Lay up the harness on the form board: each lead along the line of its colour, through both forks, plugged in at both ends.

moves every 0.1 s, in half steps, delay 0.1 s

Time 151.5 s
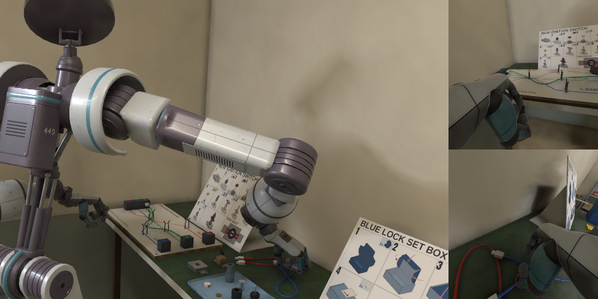C510 R573667622516597520581499441009t524538634i526580635m508554593e548556530 L385662698549587491453518414009t524463634i526421635m508446593e267628597

R508512514
R506510513
hold
Rt500499500
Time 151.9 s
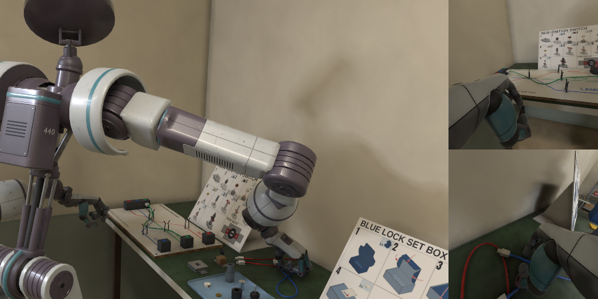C510 R574669624516597520581499441009t524538633i526580635m508554593e548558533 L385662698549587491453518414009t524463634i526421635m508446593e267628597

R502502499
hold
hold
hold
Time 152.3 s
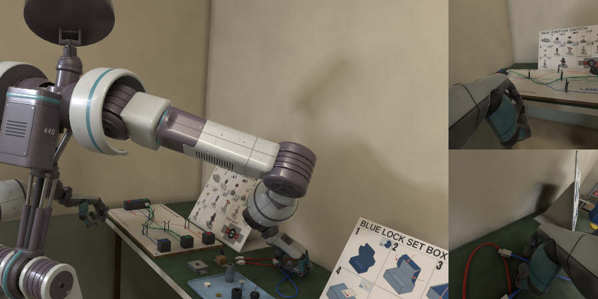C510 R575669624516597520581499441009t524537633i526580635m508554593e548558533 L385662698549586491453518414009t524463634i526421635m508446593e267628597

R502504499
R502506499
R501506497
hold
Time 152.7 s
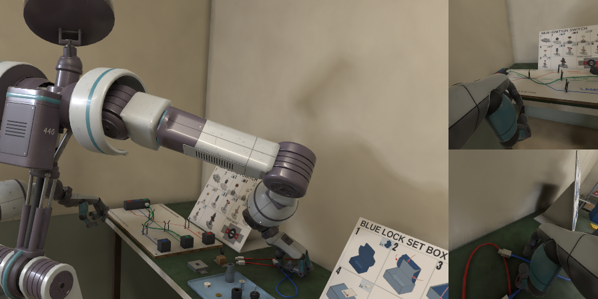C510 R575669624516596520581499441009t524537633i526580635m508554593e548558533 L385662698549586491453518414009t524463634i526421635m508446593e267628597

hold
hold
Rt499502501i500497501
R502504499t499504500i500496500
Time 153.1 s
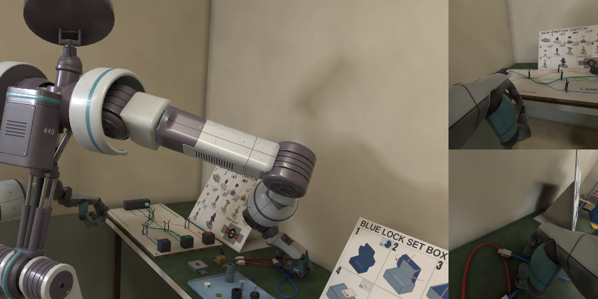C510 R575669624516596521581499441009t525537633i526580635m508554593e548558533 L385662698549586491453518414009t524463634i526421635m508446593e267628597

Ri500495500
Ri501495500
Rt500502501i501495500
Rt500502501i501495500
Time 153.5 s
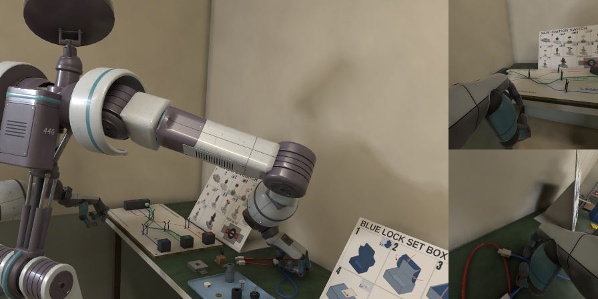C510 R575669624516597520581499441003t524541633i527573635m508554593e548558533 L385662698549586491453518414009t524463634i526421635m508446593e267628597

Rt500503501i500495500
Rt500503500i500495500
Rt500504500i501495500
Rt500504500i501495499
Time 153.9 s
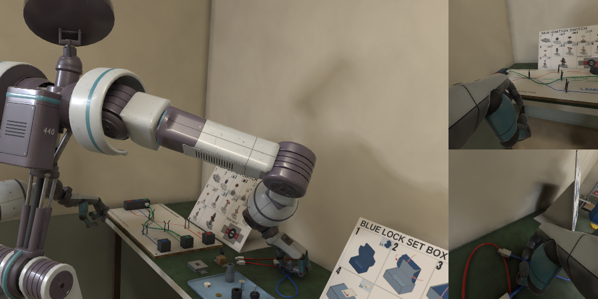C510 R575669624516597520581499441000t525544633i528567636m508554593e548558533 L385662698549586491453518414009t524463634i526421635m508446593e267628597

Ri501495499
Rt499504501
Rt499500501i500499500
Rt499502499i500497498m500500499
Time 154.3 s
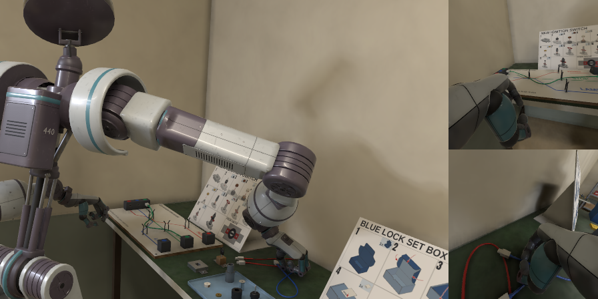C510 R575669624516596520581499441000t525545633i528565636m508554593e548558533 L385662698549586491453518414009t524463634i526421635m508446593e267628597

Rt500505497i501494496m500500496
Rt500507497i501492495
Rm500500496
Rm500500496
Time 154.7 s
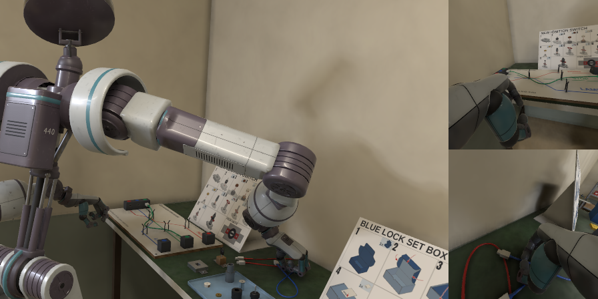C510 R575669624516597520581499441000t525546632i528564635m508554589e548558533 L385662698549586491453518414009t524463634i526421635m508446593e267628597

Rm500500496
Rm500500496
Rm500500496
Rm500500496
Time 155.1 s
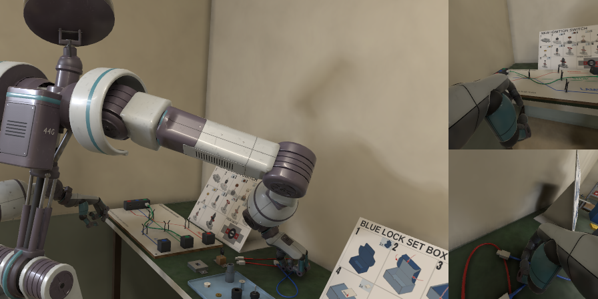C510 R575669624516597520581499441000t525546632i528564635m509555584e548558533 L385662698549586491453518414009t524463634i526421635m508446593e267628597

Rm500500496
hold
Rm500501498
hold
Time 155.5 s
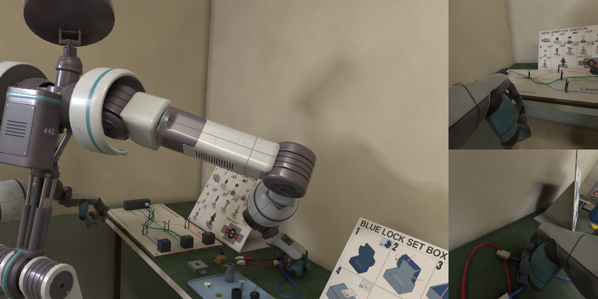C510 R575669624516597520581499441000t525546632i528564635m509555579e548558533 L385662698549586491453518414009t524463634i526421635m508446593e267628597

Rm500501499
R502498499t501510496i502491495
R502486499t501514494i503487492
R500474500t501513494
R500464500t500509496i501491494
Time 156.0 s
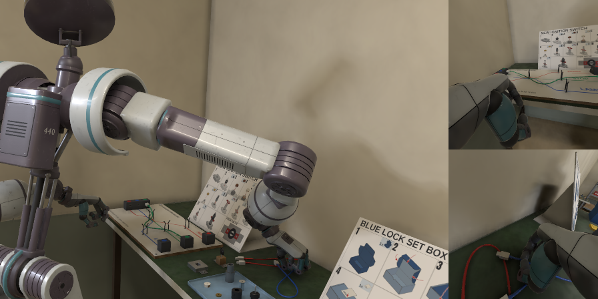C510 R575666624517596520581498441000t524548633i528563635m509556579e548557532 L385662699549587491453518414009t524463634i526421635m508446593e267628597

R500460500t501506497i502493496
R501452502t501508497i501492495
R498440505500498500500t500506497i498493496
R492430512501494502500
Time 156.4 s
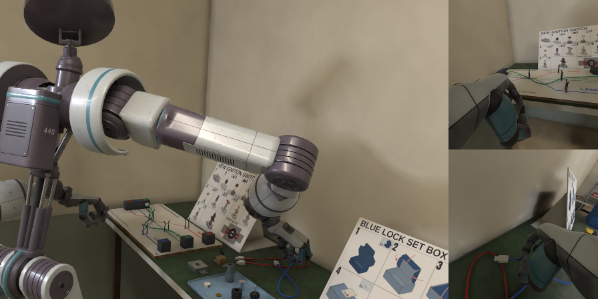C510 R574654625516596521582499442000t523547633i528563636m509556579e548552528 L385662699549586491453518414009t524463634i526421635m508446593e267628597

R490422517499490503500t501507497i500492495
R485416526500486504500t502509496i502491494
R480412535502482504500
R479410537502478504500
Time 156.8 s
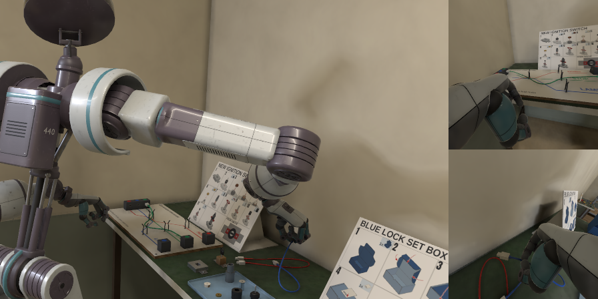C510 R571635631512597523588501452000t523547633i528563636m509556579e548545525 L385662699549586491453518414009t524463634i526421635m508446593e267628597

R478408540500476504500t502511495i502489493
R476406541501476506500t503512494i503488492
R473406544501476506500t501509496i501491494m500500499
R471408545501474506500t501509496
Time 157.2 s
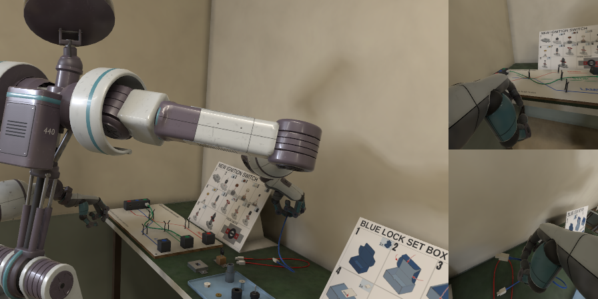C510 R566617639505597524594504467000t523547633i528563635m509556578e548540523 L385662698549586491453518414009t524463634i526421635m508446593e267628597

R474406546502474506500t502510495i502489493
R477404543502474506500t503512494i503488492
R479404537501476506500t503513493i503486491m500500501
R480404535499476507500t502515492i502485490
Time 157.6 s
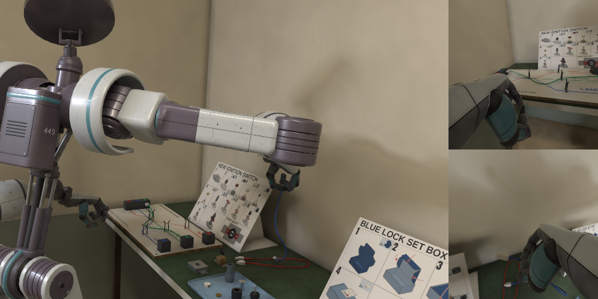C510 R559594649495597525599508487000t524547633i528563635m509556578e549538524 L385662698549586491453518414009t524463634i526421635m508446593e267628597

R481404532500476504500e504486514
R484404529500476504500t502512494i502488492
R487404525501476506500t501508497i501492495m500500499
R487408521499478507500t501508496
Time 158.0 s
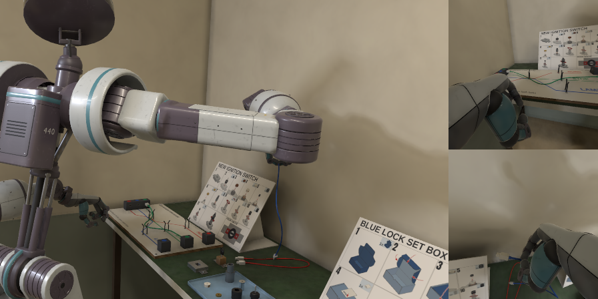C510 R555573655487597522599512505000t523547633i528563636m509556578e550536527 L385662698549587491453518414009t524463634i526421635m508446593e267628597

R490408517498480505500t501507497i501493495
R493410514498480505500
R493414514499482507500m500500501
R496416511498484505500
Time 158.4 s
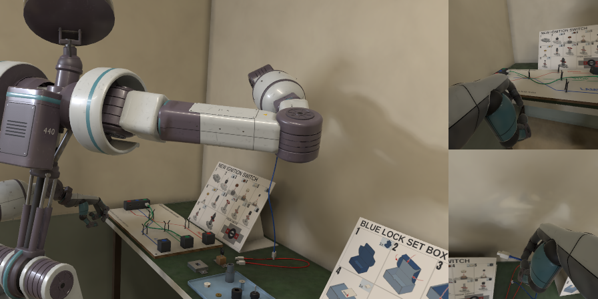C510 R553553658481596519597516519000t524547633i528563636m509556578e551535533 L385662698549587491453518414009t524463634i526421635m508446593e267628597

R496422506500484504500
R497426503500484504500
R497434503497486503500e506486528
R499452503499490503500e504490524
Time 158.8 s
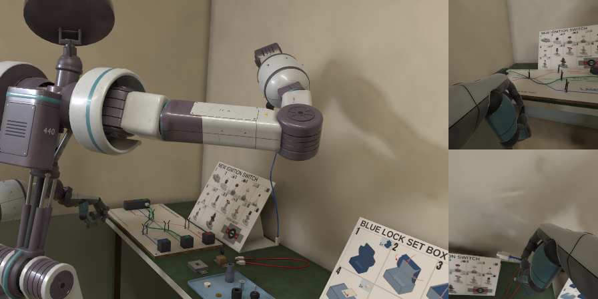C510 R553539658476596516594518529000t524547633i528563636m509556579e552533539 L385662698549587491453518414009t524463634i526421635m508446593e267628597

R501470502499494503500e503498516
R500488500e501498506
R500496500500500500500
hold
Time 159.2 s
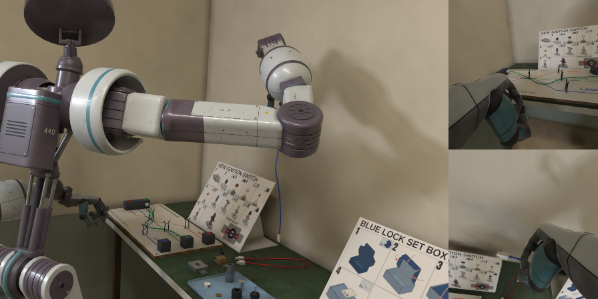C510 R553535658475596515593519531000t524547633i528563636m509556579e553533540 L385662699549587491453518414009t524463634i526421635m508446593e267628597

hold
hold
hold
hold
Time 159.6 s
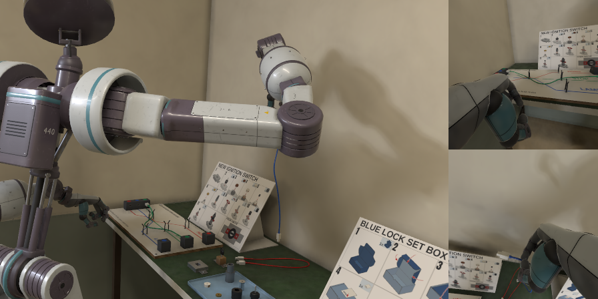C510 R553535658475596515593519531000t524547633i528564636m509556579e553533540 L385662699549587491453518414009t524463634i526421635m508446593e267628597

hold
hold
hold
hold
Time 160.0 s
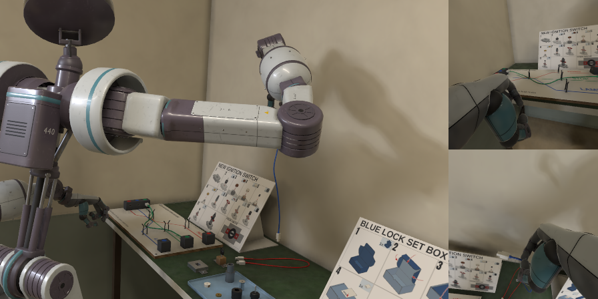C510 R553535658475596515593519531000t524547633i528564636m509556579e553533540 L385662698549587491453518414009t524463634i526421635m508446593e267628597

R493500503
R482500508500498500500
R471500513503496501500
R461498517503496501500
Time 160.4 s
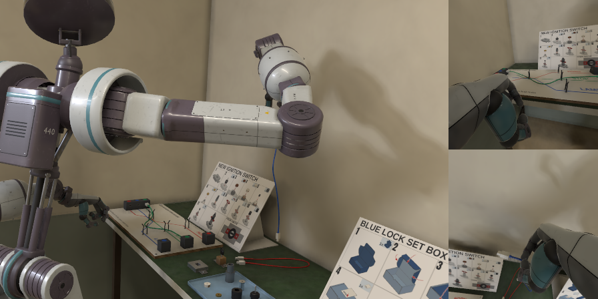C510 R548535660475595516592519533000t524547633i528564636m509556579e553533542 L385662699549587491453518414009t524463634i526421635m508446593e267628597

R455498517503496501500
R451498519503496503500
R444500522503494503500
R437500525503494503500
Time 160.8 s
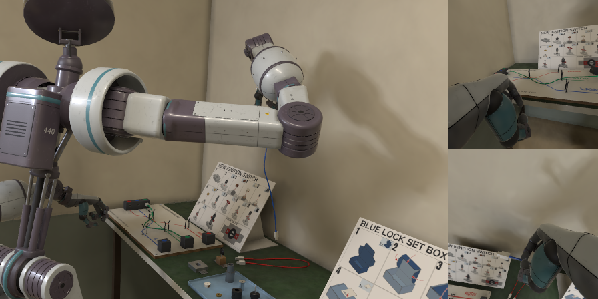C510 R537535665473595517591519537000t524547633i528564636m509556579e554534547 L385662698549587491453518414009t524463634i526421635m508446593e267628597

R427500527504494505500
R417500529504496505500e503504547
R407502531504496505500e502502556
R403502533504496505500e499504564
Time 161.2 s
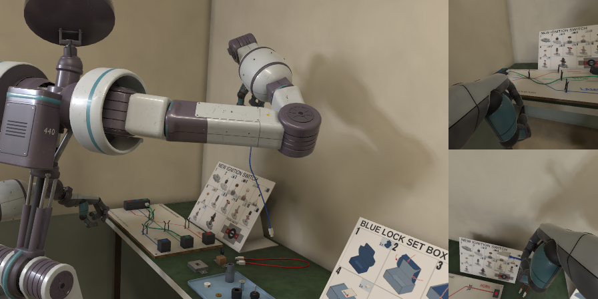C510 R520535671470593519589521540000t524547633i528564636m509556579e554535558 L385662698549587491453518414009t524463634i526421635m508446593e267628597

R401500534505496507500e497502569
R397500534505496507500e496484563
R395504530504498505500i501491495e496470561
R396498527506502504500t502509496i502490494e492466562
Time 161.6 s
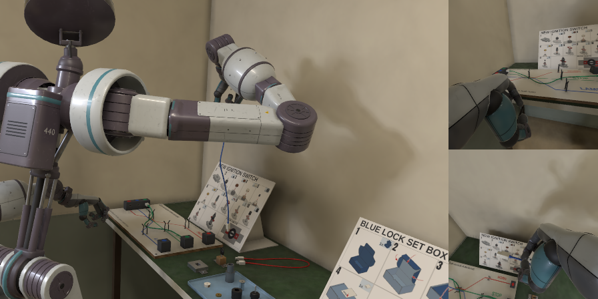C510 R498535678467592522588522542000t524547633i528563636m509556579e553532572 L385662699549587492453518414009t524463634i526421635m508446593e267628597

R396504525504504505500t502511495i502489493e488466568
R394504526504504505500t502512494i503488492e485458572
R395504524504504505500t502514493i502486491e481448571
R396504521504506505500t502515492i502485489e475442574
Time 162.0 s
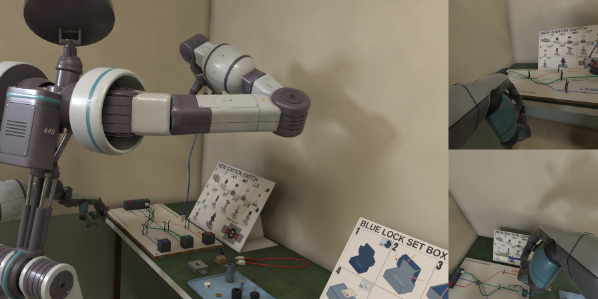C510 R475537684465590526589523540000t524548633i528563636m509556579e550523588 L385662698549587491453518414009t524463634i526421635m508446593e267628597

R399500517504508505500e471436574
R404502515503510503500e468430568
R416502512503508503500i503485490e464440563
R426500510503508503500e465450556
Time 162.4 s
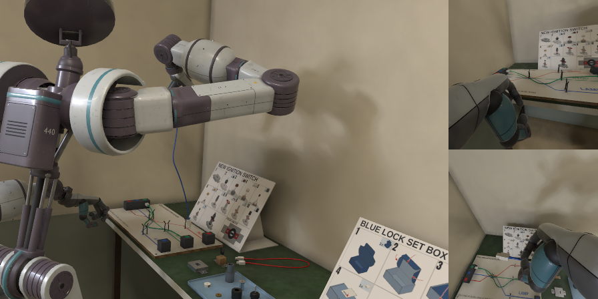C510 R454537688465588532591523535000t524548633i528563635m509556579e543509603 L385662699549586492453518414009t524463634i526421635m508446593e267628597

R439502509503506503500e466452547
R445498508503506501500t502513493i503486491e467456545
R450500506501506502500t502512494i503488492e468472547
R454498505501506502500t502508496i502491494m500500499e468466538
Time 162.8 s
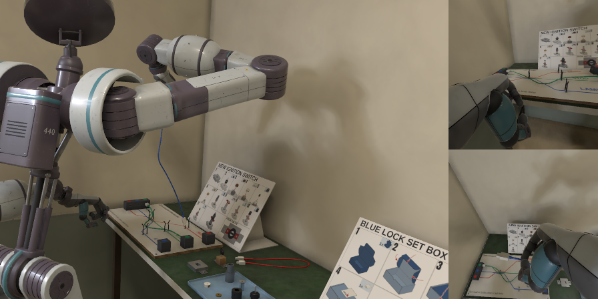C510 R442537690466587535592524530000t524548633i528563635m509556579e536500614 L385662698549587491453518414009t524463634i526421635m508446593e267628597

R465502504501506502500t502506497i502492495e474464524
R475498502e477464512
R485500500500502500500t501507497
R493498499
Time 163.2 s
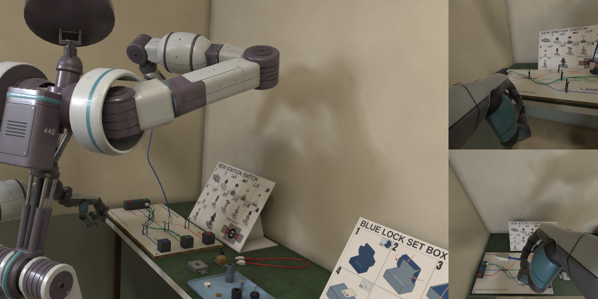C510 R436537691467587537593524527000t525547633i530563636m509556578e531493618 L385662699550586492453518414009t524463634i526421635m508446593e267628597

Rm500500501
hold
hold
hold
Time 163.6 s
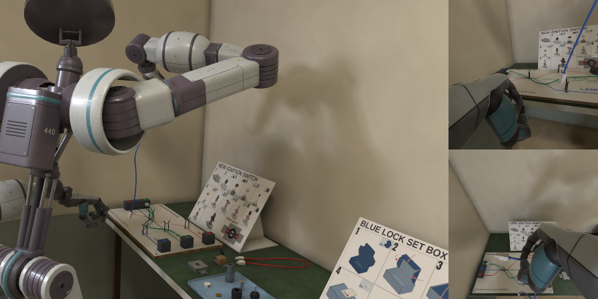C510 R436537691467587537593524527000t525547633i530563636m509556579e531494618 L385662699549587491453518414009t524463634i526421635m508446593e267628597

hold
hold
hold
hold
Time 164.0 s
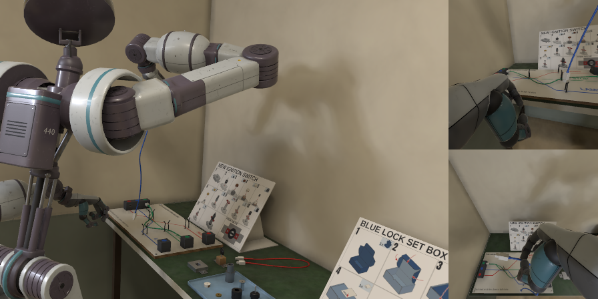C510 R436537691467587537593524527000t525547633i530563636m509556579e531494618 L385662698549587491453518414009t524463634i526421635m508446593e267628597

hold
hold
hold
hold
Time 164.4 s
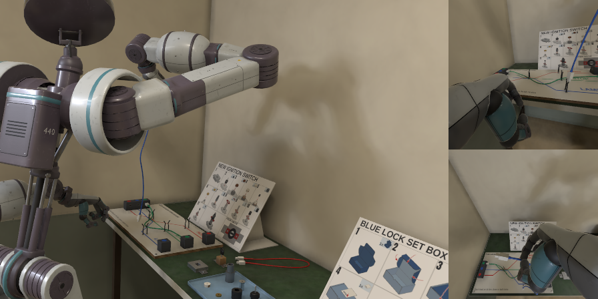C510 R436537691467587537593524527000t525547633i530563636m509556579e531494618 L385662698549587491453518414009t524463634i526421635m508446593e267628597

hold
hold
hold
hold
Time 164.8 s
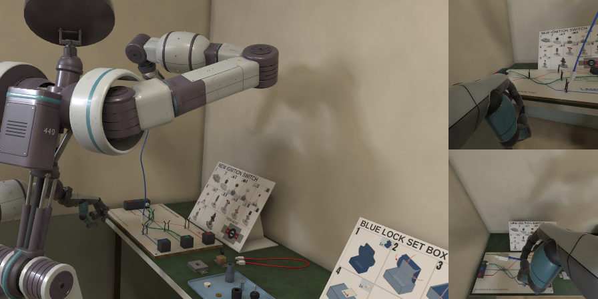C510 R436537691467587537593524527000t525547633i530563636m509556579e531494618 L385662698549587491453518414009t524463634i526421635m508446593e267628597

hold
hold
hold
hold
